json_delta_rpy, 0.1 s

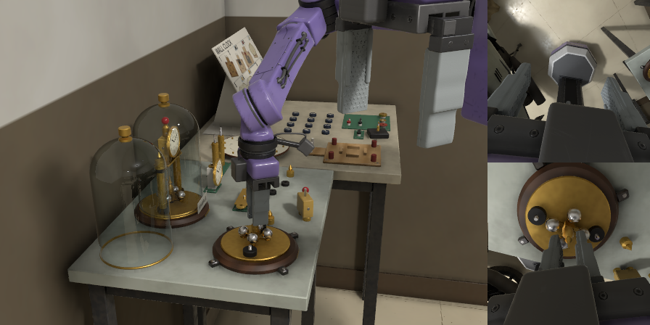R 417 -344 77, 1 -1 -100, -16 -99 1, 20. L 531 125 414, 0 0 -100, 0 -100 0, 94. Base. Camera 836 473 551, -40 -84 -37, -90 44 -2

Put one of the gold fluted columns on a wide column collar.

{"right": {"position": {"x": 0.1, "y": -0.1, "z": 10.9}}}
